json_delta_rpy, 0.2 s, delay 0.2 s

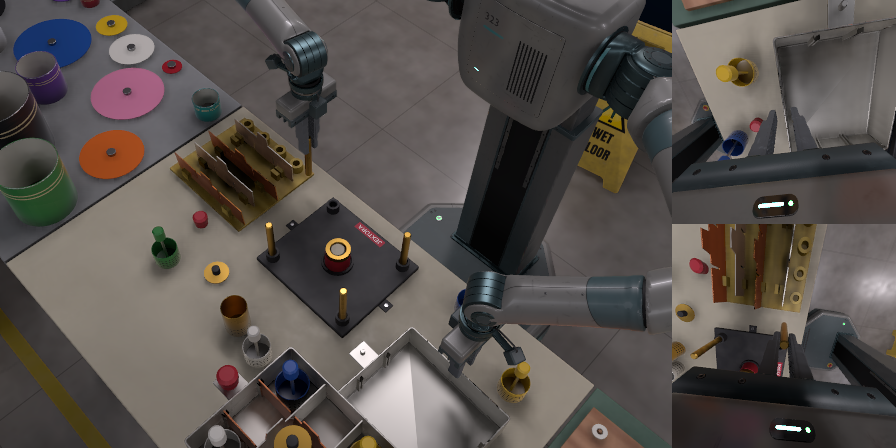R 423 -272 975, 0 -1 -100, -100 0 0, 15. L 554 286 909, 0 0 -100, 100 -4 0, 27. Base. Camera 1089 481 2111, -40 -40 -82, -71 70 1

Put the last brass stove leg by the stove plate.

{"right": {"position": {"x": 0.6, "y": 16.5, "z": -5.5}, "grip": 0.05}, "left": {"position": {"x": 0.1, "y": 0.4, "z": -0.2}}}
